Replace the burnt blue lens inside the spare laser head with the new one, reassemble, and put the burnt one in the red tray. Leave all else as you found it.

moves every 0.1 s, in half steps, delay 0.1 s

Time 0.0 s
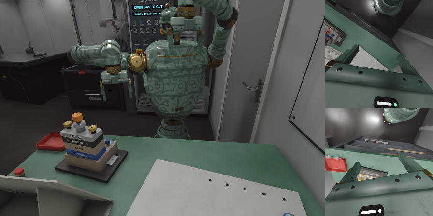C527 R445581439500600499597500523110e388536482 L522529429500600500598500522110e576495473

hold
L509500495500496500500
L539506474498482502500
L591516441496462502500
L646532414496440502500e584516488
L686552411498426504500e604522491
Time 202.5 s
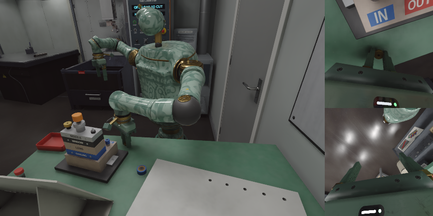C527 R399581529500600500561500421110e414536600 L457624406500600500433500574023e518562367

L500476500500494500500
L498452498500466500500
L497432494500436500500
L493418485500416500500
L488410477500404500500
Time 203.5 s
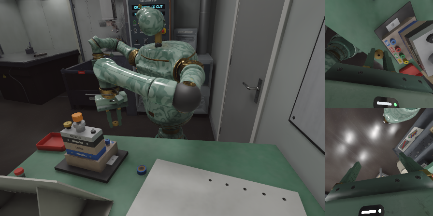C527 R399581529499600500561500421110e414536600 L450589394500600501411500454023e517550366

L466436436498400500500
L465446434498402500500
L465454434498406500500
L470472443498424500500
L478492458498444500500
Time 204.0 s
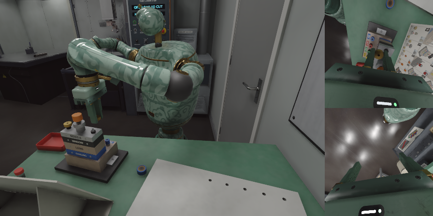C527 R399581529499600500561500421110e414536600 L441573376500600501485501401023e511542369

L488506479498470502500e496498502
L497514494e504498498
hold
L502502500
hold
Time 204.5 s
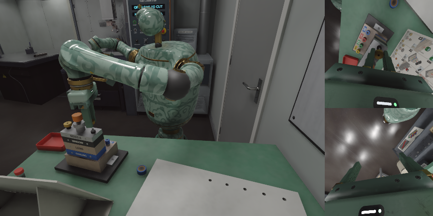C527 R399581529499600500561500421110e414536600 L439575372499600500504500400023e509541369

hold
L502504500500474498500
L504508500500452498500
L502514502500466500500
L502518502
L502514500
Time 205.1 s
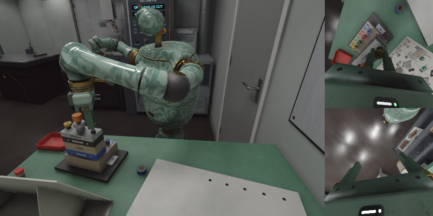C527 R399581529500600500561500421110e414536600 L439577372500600500526500404023e509544369

L500508500500500500500
L500510500
L500510500
L500506502
hold
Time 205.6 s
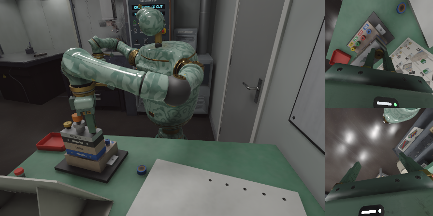C527 R399581529499600500561500421110e414536600 L439580372500600500527500404023e509546369

hold
L500506502500550500500
L500506502500600500500
L500506500500616500500
L500506502500618500500
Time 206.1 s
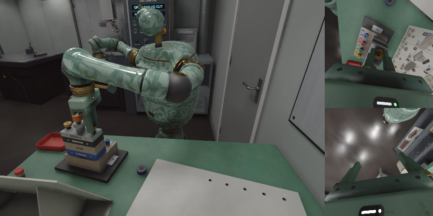C527 R399581529499600500561500421110e414536600 L439580372499600500479500402023e510544369

L500506502500616500500
L500506502500616500500
L500506502500618500500
L500506502500618500500
L500506502500618500500
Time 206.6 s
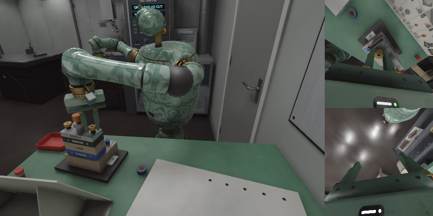C527 R399581529500600500561500421110e414536600 L439580371499600500403499475023e511539369

L500506504500618500500
L500506504500618500500
L500506504500618500500
L500506504500618500500
L500504504500618500500
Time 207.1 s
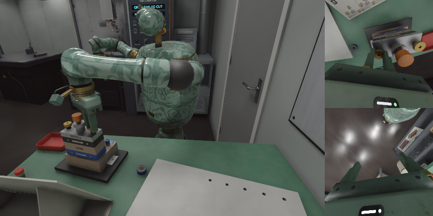C527 R399581529500600500561500421110e414536600 L439580371499600500435500576023e511534370

L500504504500618500500
L500504504500618500500
L500504504500618500500
L500504504500616500500
L502504504500618500500
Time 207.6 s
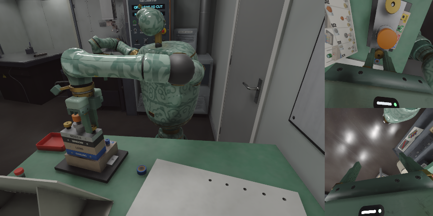C527 R399581529499600500561500421110e414536600 L439580372499600500540501592023e511531371

L502504504500618500500
L502504504502618500500
L502504504502618500500
L502504504500618500500
L502504504500610500500
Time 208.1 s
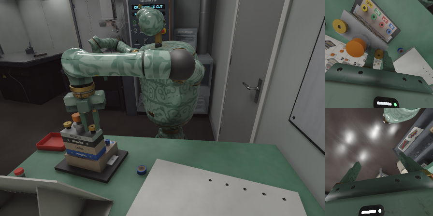C527 R399581529499600500561500421110e414536600 L439580372499600500600501504023e512528372

L500504504502568500500
hold
L500504504500504500500
hold
L500504504502502500510
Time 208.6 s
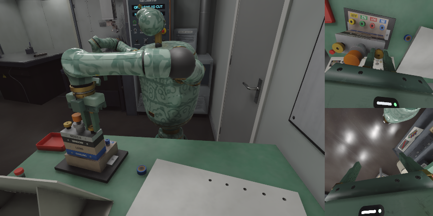C527 R399581529499600500561500421110e414536600 L439580372499600500593500464023e512527372

L500504504502502500508
L500504502
hold
L502498500500492500500
L502496498500450500500
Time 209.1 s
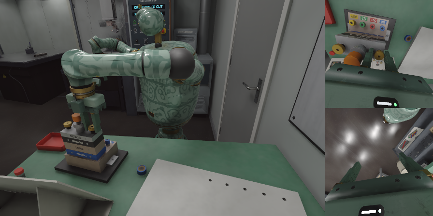C527 R399581529500600500561500421110e414536600 L439581372499600501593501464031e512527372

L500496496500408500500
L500498498500390500500
L500498500498386500500
L500500500500386500500
L500500500500386500500
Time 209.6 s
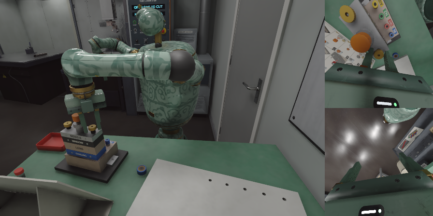C527 R399581529500600500561500421110e414536600 L439580372499600500585501552031e512529371

L502500500500386500500
L502498500500386500500
L502500500500386500500
L500500500500386500500
L500500502500386500500
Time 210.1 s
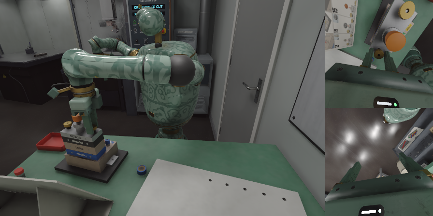C527 R399581529500600500561500421110e414536600 L439580372499600500492500600031e512531370

L500500502500384498500e494520497
L502500502500386498500
L500500500500386500500
L500498500500386500500
L502500500500386500500
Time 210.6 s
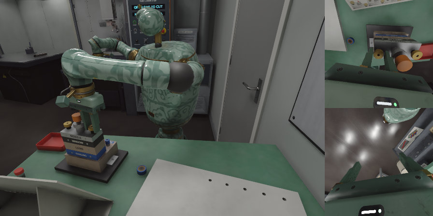C527 R399581529500600500561500421110e414536600 L439580372500600500407500538031e511536370

L502500500498386500500
L502500500500386498500
L500498502500386500500
L500500502500388500500
L500500500500386500500
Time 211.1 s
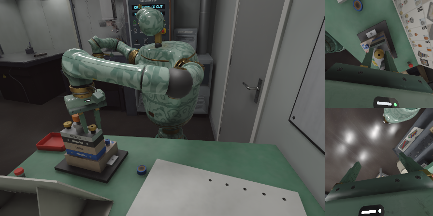C527 R399581529500600500561500421110e414536600 L439580372499600500424499435031e510540369

L502500500500386500500
L502498500500386500500
L500500500500392500500
L500500502500428500500
L500498502500466500469
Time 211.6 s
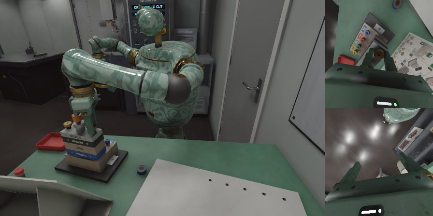C527 R399581529500600500561500421110e414536600 L439581372499600500518500402031e509545369

L502500500500488500500
hold
L502500502
L502500502502508500500
L502500502502550500500
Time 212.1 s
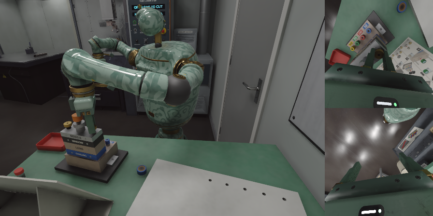C527 R399581529500600500561500421110e414536600 L439580372499600500527500404023e509545369

L502500502500594498500
L502500502500614498500
L502500502502618500500
L502500502500616500500
L502500502500616500500
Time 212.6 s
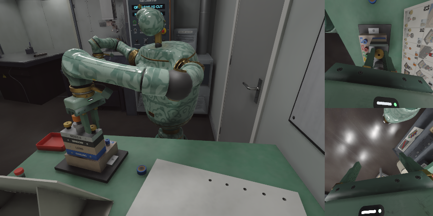C527 R399581529500600500561500421110e414536600 L439580372499600500439500421023e510541369

L502500500500616500500
L502500500500616500500
L502500500500616500500
L500500500500616500500
L500500500500616500500
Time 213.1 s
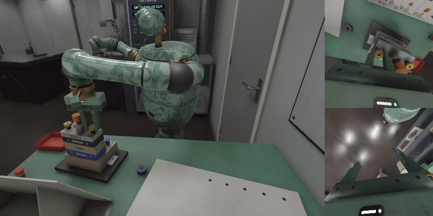C527 R399581529500600500561500421110e414536600 L439580372500600500402500520023e511537369

L500500500500616500500
L500500500500616500500
L500500500500614502500
L500500500500616502500
L500500500500616500500
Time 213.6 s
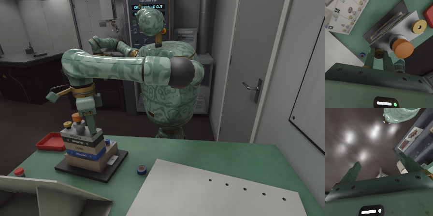C527 R399581529500600500561500421110e414536600 L439580372499600500475500597023e512533370

L500500502500616500500
L500500502500616502500
L500500502500616502500
L500500502500616500500
L500500502500616500500
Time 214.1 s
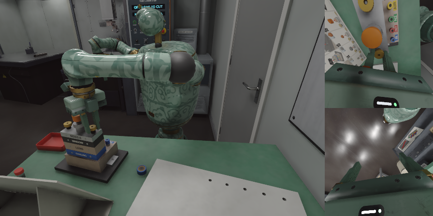C527 R399581529500600500561500421110e414536600 L439581371499600500576501565023e512529371

L500500502500616500500
L500500502500616500500
L500500502500608500500
L500498502500566500500
hold
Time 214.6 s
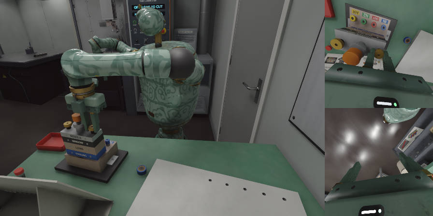C527 R399581529500600500561500421110e414536600 L439581371500600500594500467023e512527372

hold
L502498502500500500500
L502498502500500500510
L502498502500500500508
hold
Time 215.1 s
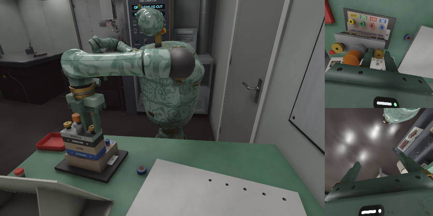C527 R399581529500600500561500421110e414536600 L439581372500600500593500463033e512527372

L500500500
L500500500500492500500
L500500500500450500500
L500500500500408500500
L502500500500390500500
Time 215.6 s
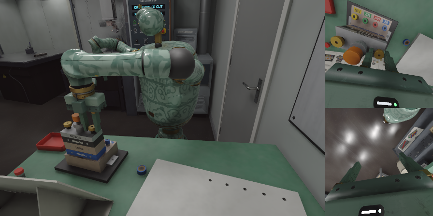C527 R399581529500600500561500421110e414536600 L439581372500600500599500489031e512527372

L502500500500386500500
L500500500500384500500
L500500500500384500500
L502500500500386500500
L502498500500386500500
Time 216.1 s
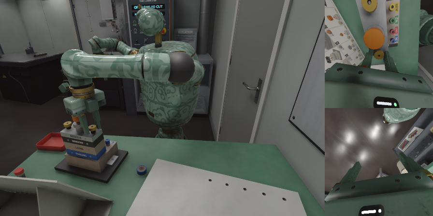C527 R399581529500600500561500421110e414536600 L439581372500600500555500583031e512530371

L502498500500386500500
L500500500500386500500
L500500500498386500500
L500498502498386500500e496518498
L502500502500386500500
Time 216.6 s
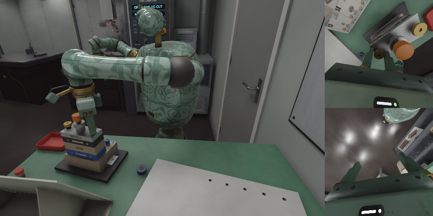C527 R399581529500600500561500421110e414536600 L439581372499600499451500587031e512533370

L502500500500386500500
L500500500500386500500
L500500502500386500500
L502498502500386500500
L502498500500386500500
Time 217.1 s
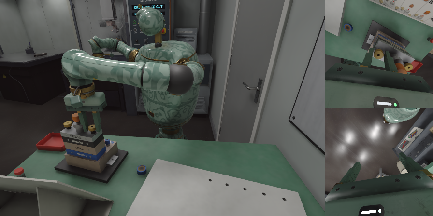C527 R399581529500600500561500421110e414536600 L439581372499600500400499495031e511537369

L500498500500384500500
L500500502500386498500
L502500502500386498500
L502500500500386500500
L500500500500386500500
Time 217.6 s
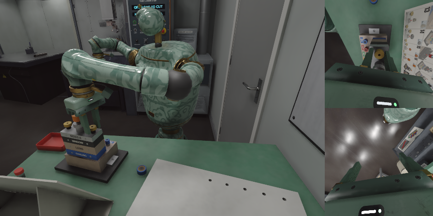C527 R398581529500600500561500421110e414536600 L439581372500600500459500409031e510541369

L500500500500392500500
L500498502500428500500
L502498502500466500469
L502500500500488500500
hold
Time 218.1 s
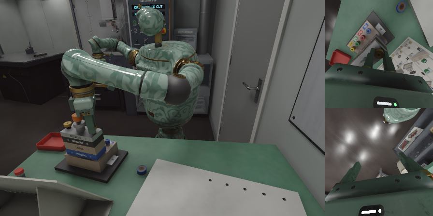C527 R399581529500600500561500421110e414536600 L439581372500600500527500404024e509545369

hold
L500500502500508500500
L500500502500550500500
L500500502500596500500
L502500502500614500500
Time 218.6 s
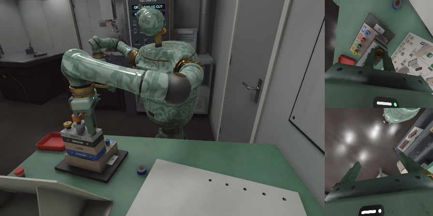C527 R399581529499600500561500421110e414536600 L439581372500600500501500400023e509544369

L502500502500616500500
L500500502500616500500
L500500502500616500500
L500500502500616500500
L500500502500616500500
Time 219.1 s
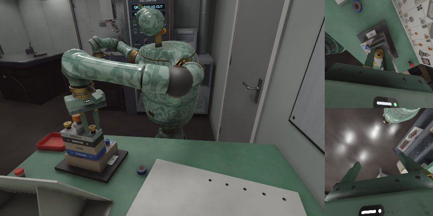C527 R399581529499600500561500421110e414536600 L439581372500600500411500455023e510539369

L500500500500616500500
L500500500500614500500
L500500500500616500500
L500500500500616500500
L500500500500616500500
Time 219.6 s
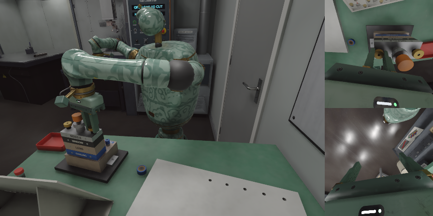C527 R399581529500600500561500421110e414536600 L439581372500600499420500561023e511535370

L500500500500616500500
L500500500500616500500
L500500500502616500500
L500500500502614500500
L500500500500616500500
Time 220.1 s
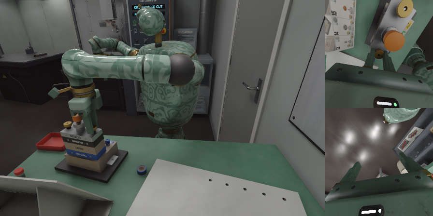C527 R399581529500600500561500421110e414536600 L439581372499600500519500598023e512531371

L500500500500616500500
L500500500500616500500
L500500500500616500500
L500500500502616500500
L500500500502616500500
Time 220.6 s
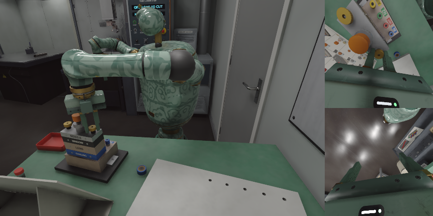C527 R399581529500600500561500421110e414536600 L439581372499600500597501526023e512528372

L500500500500608500500
L500500500500566500500
L500500500500522500500
hold
hold
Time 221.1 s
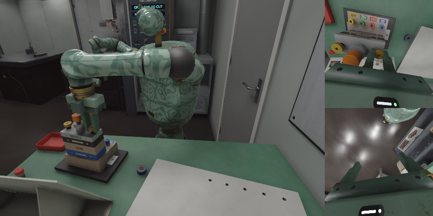C527 R399581529500600500561500421110e414536600 L439581372500600500593500464023e512527372

L500500500500500502510
L500500500500500502508
hold
hold
L502500500500474500500
L502500500500428500500
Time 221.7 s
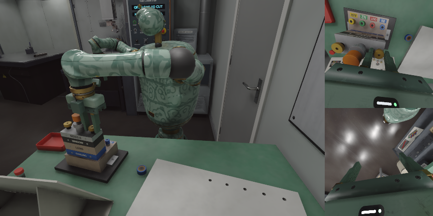C527 R399581529500600500561500421110e414536600 L439581371499600500593501464031e512527372

L502498502500396500500
L500498502500386500500
L500498500500384500500
L502500500500386500500
L502500500500386500500
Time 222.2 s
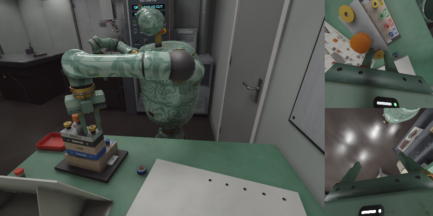C527 R399581529500600500561500421110e414536600 L439581372499600500585501552031e512529371

L502500500500386500500
L500498500500386500500
L500500502500386500500
L500500502500386500500
L502498500500386500500
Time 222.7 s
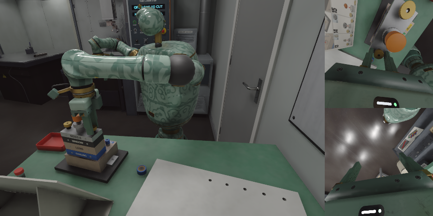C527 R399581529500600500561500421110e414536600 L439581372499600500492500600031e512532371

L502498500500386500500e498520496
L500500502500386500500
L500500500500386500500
L500500500500386500500
L502500502500386498500
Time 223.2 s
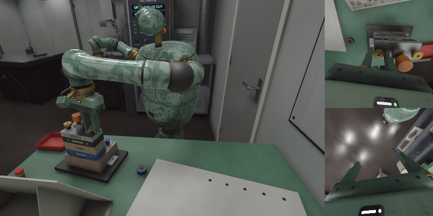C527 R399581529500600500561500421110e414536600 L439581372499600500407499538031e511536369

L502500500500386498500
L500500500500386500500
L500498502500386500500
L502498502500386500500
L502500500500384500500
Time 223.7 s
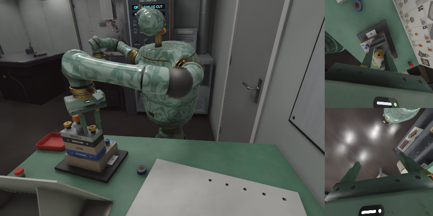C527 R399581529500600500561500421110e414536600 L439581372500600500424500435031e511540369

L502500500500386498500
L500500500500386498500
L500500502500408500500
L500500502500448500500
L502498500500478500469
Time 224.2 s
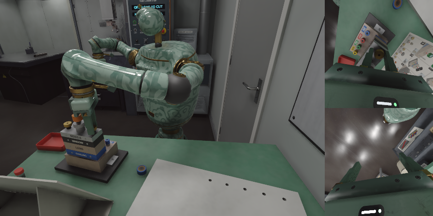C527 R399581529500600500561500421110e414536600 L439581372500600500518500402031e509545369

hold
hold
hold
L500500502500528500500
L500500502500574500500
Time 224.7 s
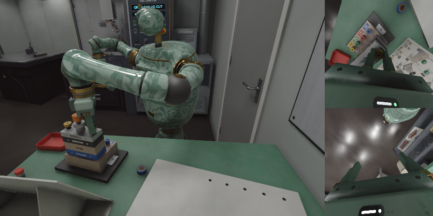C527 R399581529500600500561500421110e414536600 L439581372500600500525500403023e509545369

L500500502500606500500
L500500502500616500500
L500500502500616500500
L500500502500616500500
L500500502500616500500
